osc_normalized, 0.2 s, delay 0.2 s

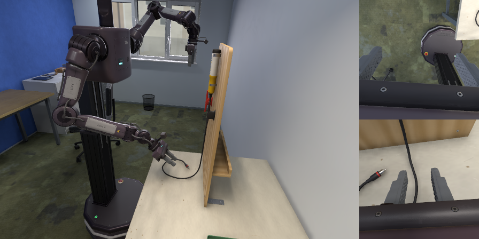R 491 -199 130, 78 6 -63, 8 -100 0, 35. L 464 327 562, 0 0 -100, 0 -100 0, 110. Base. Camera 652 -982 760, -16 89 -43, 98 21 6

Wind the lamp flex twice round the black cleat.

[0.064, 0.044, -0.054, -0.005, -0.028, 0.007, 0.36, -0.002, -0.001, 0.001, 0.000, 0.000, 0.000, -1.00, 0.000, 0.000, 0.000]
